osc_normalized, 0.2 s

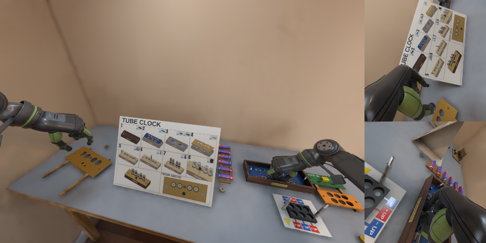R 553 -308 815, 5 1 -100, 3 100 1, 1, tips 17 35 107, 18 57 108, 7 45 62, -10 43 56, -22 42 51. L 364 428 1042, 18 19 -97, -69 72 1, 25, tips 15 -19 124, 15 -75 125, 6 -43 74, -10 -40 66, -21 -39 59. Base. Camera 109 20 1337, 84 18 -52, 21 -98 0

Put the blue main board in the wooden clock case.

[-0.002, -0.002, 0.000, 0.000, 0.000, 0.000, 1.00, -0.002, -0.030, 0.018, -0.003, 0.024, 0.010, 0.000, 0.000, 0.000, 0.000, 0.000, 0.000, 0.000, 0.000, 0.000, 0.075, 0.024, -0.043, 0.000, 0.001, -0.042, 0.47, 0.000, 0.000, 0.000, 0.000, 0.000, 0.000, 0.000, 0.000, 0.000, 0.000, 0.000, 0.000, 0.000, 0.000, 0.000, 0.000, 0.000, 0.000]
